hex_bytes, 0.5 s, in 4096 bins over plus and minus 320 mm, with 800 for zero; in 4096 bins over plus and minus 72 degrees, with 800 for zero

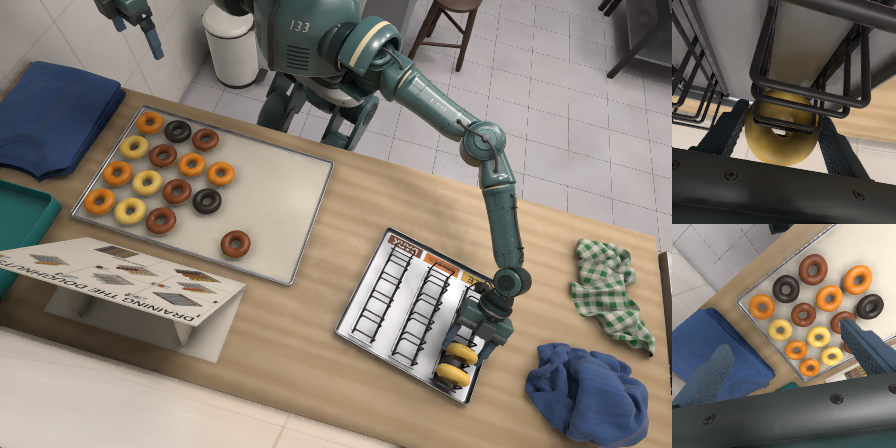R -370 631 708, 0 100 0, 78 0 -62, 110. L 376 904 98, -32 73 -61, 89 1 -46, 70. Base. Camera 1738, 8 91 41, 100 -9 0

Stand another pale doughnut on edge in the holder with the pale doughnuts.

8008008008008008000007F98007F980080080037A800800800
